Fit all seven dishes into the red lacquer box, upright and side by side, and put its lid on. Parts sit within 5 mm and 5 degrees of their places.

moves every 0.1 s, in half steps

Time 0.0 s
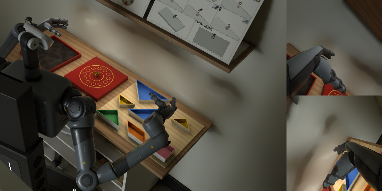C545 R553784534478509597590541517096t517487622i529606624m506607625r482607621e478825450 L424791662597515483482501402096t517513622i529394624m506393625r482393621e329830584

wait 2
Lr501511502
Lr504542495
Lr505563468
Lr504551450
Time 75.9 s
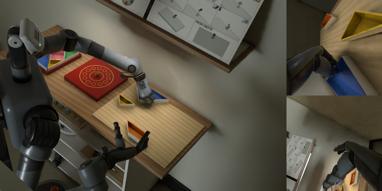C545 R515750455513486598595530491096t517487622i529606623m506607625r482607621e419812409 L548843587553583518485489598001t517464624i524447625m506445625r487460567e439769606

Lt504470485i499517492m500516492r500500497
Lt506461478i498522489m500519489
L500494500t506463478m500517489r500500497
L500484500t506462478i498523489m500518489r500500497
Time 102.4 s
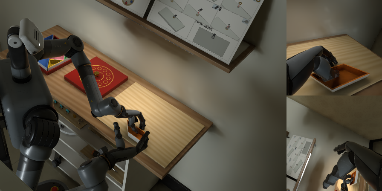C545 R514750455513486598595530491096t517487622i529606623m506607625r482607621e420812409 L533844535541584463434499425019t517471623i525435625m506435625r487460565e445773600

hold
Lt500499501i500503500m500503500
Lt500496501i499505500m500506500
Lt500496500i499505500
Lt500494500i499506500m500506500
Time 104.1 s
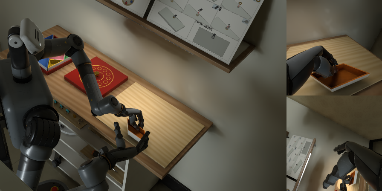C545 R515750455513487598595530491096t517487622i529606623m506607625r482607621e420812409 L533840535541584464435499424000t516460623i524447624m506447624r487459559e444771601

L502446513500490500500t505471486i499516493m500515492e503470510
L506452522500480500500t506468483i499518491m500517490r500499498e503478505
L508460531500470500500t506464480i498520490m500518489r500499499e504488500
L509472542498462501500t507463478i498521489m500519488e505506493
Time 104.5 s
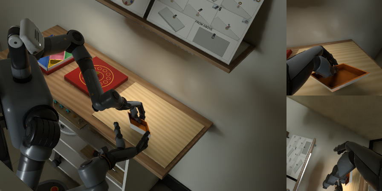C545 R515750455513486598595530491096t517487622i529606623m506607625r482607621e420812409 L534830540546584470446499416000t516460623i524447624m506447624r486458557e445767602

L513484549498454501500e500534487
L514494553500448500500e501556475
L512502554500448500500e504554471
L513508549500454500500e502554468
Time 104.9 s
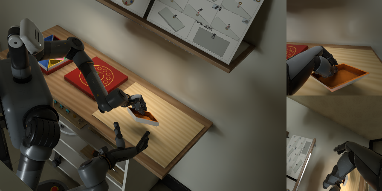C545 R515750455513487598595530491096t517487622i529606623m506607625r482607621e420812409 L537828552553584487480498402000t516460623i524447624m506447624r486457557e445776598

L512514543500460500500e504546467
L507518532502468499500e508526474
L506516522501476497500
L503512512
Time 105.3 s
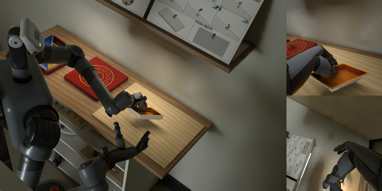C545 R515750455513487598595530491096t517487622i529606623m506607625r482607621e420812409 L539831560555584501505498400000t516460623i524447624m506447624r486457557e447782592

L501508506500494500500
L499504503
hold
hold
hold
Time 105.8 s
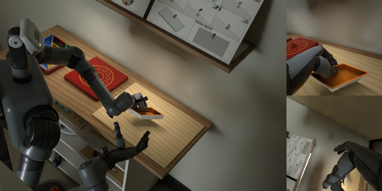C545 R515750455513487598595530491096t517487622i529606623m506607625r482607621e420812409 L539832560555584502507498400000t516460623i524447624m506447624r486457557e447783591

L500504500
L500512500502500499500
L500522500504500498500e497518488
L502530499505500497500e491532482
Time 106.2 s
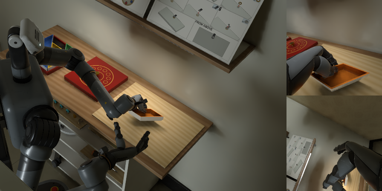C545 R515750455513486598595530491096t517487622i529606623m506607625r482607621e420812409 L540836560555583504507500400000t516460623i524447624m506447624r486457557e446785590

L502534499508500498500e490538478
L499536498506500499500e487538477
L500530500504500498500e487530482
L500522500e489522487
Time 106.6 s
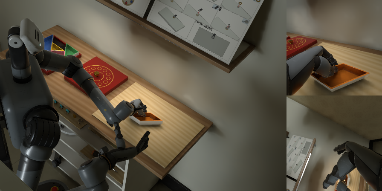C545 R515750455513487598595530491096t517487622i529606623m506607625r482607621e420812409 L540843561556582507507504400000t516460623i524447624m506447624r486457557e444792585

L499512498e491516491
L498508501e492514493
hold
hold
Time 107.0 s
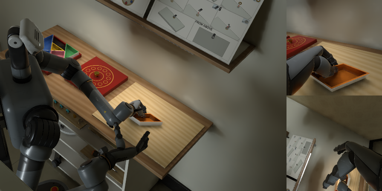C545 R515750455513486598595530491096t517487622i529606623m506607625r482607621e420812409 L540844560556582507507504400000t516460623i524447624m506447624r486457557e443795584

hold
L500500500t505471486i499517492m500515492
L500498500t502490497i500506498m500505498
Lt500501500i500499500m500499500
L500498500i500499500
Lt500501499i500498499m500498499
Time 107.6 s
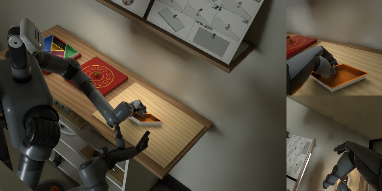C545 R515750455513486598595530491096t517487622i529606623m506607625r482607621e420812409 L540844560556582507507504400001t516463623i524445625m506445625r486457557e443795584

Lt500501500i500498500m500498500
L498496501t500505500i501494500m500494500r500501501
L498494501t500509500i501491500m500491500r500501505
L500484500t501507500r500502506
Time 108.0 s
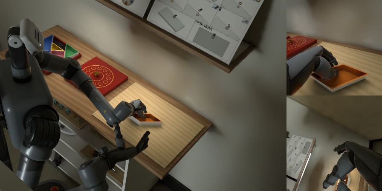C545 R515750455513486598595530491096t517487622i529606623m506607625r482607621e420812409 L540843560556582507507504400015t516469623i525438624m506438624r487458560e443795584

L500472500r500502506
L500466500496500502500r500501505
L498468501495500503500
L498474501494500501500r500500502
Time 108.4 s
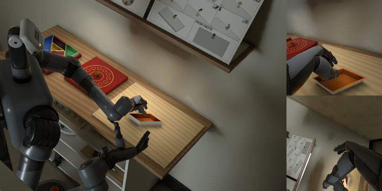C545 R515750455513486598595530491096t517487622i529606623m506607625r482607621e420812409 L539836560556583505507501400020t517471623i525435624m506435624r487460566e443794586

L498484501494500501500
Lr500500501
L500502500498500501500
hold
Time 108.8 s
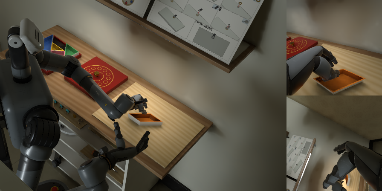C545 R515750455513486598595530491096t517487622i529606623m506607625r482607621e420812409 L539835560555583502507498400020t517471623i525435624m506435624r487460567e442793587

hold
hold
L500504500
L500512500
L500522500
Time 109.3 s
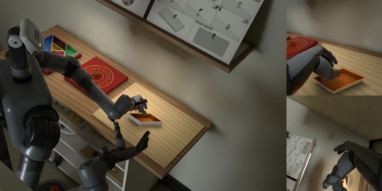C545 R515750455513486598595530491096t517487622i529606623m506607625r482607621e420812409 L539837560555583503507498400020t517471623i525435624m506435624r487460567e442794586

L500530500e499502498
L500534500500502500500
L500530500
L500524500
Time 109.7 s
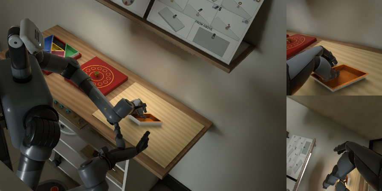C545 R515750455513487598595530491096t517487622i529606623m506607625r482607621e420812409 L539843560555583502506498400020t517471623i525435624m506435624r487460566e442795585

L500514500
L499510498
hold
Lr500500502
hold
Lt500499500i500502500m500502500
Lt500497500i500504500m500504500
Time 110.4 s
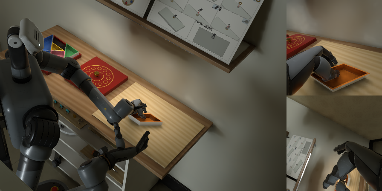C545 R514750455513486598595530491096t517487622i529606623m506607625r482607621e420812409 L539844561555584502506498400019t517471623i525435624m506436624r487460565e442795585

hold
Lt500497500i500504500m500504500
Lt500497500i500504500m500504500
Li500504500m500504500
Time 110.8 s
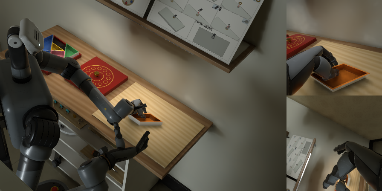C545 R514750455513486598595530491096t517487622i529606623m506607625r482607621e420812409 L539844561555584502506498400011t517468623i525440624m506441624r487460565e442795585

Lt500497500i500504500m500504500
Lt500497500i500504500m500504500
Lt500497500i500504500m500504500
Lt500497500i500505500m500505500
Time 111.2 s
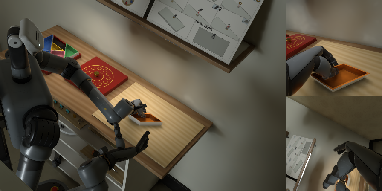C545 R514750455513486598595530491096t517487622i529606623m506607625r482607621e420812409 L539844561555584502506498400003t517464623i524445625m506445625r487460565e442795585

Lt500497500i500503500m500499500
Lt500501500i500501499m500501499
Lt501486495i499508497m500508496r500499500
Lt503472487i499515493m500516492r500500498
Lt506463479i498521490m500519489r500500497
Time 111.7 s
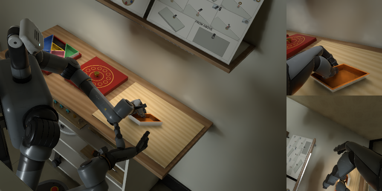C545 R515750455513486598595530491096t517487622i529606623m506607625r482607621e420812409 L540844561555584502506498400000t517462623i524447624m506447624r487459564e442795585

L499502498m500518489r500500497
L499494498t506464479m500518489r500500497
L499478498t506464480r500500497
L502462499t505467482i498519490m500517490
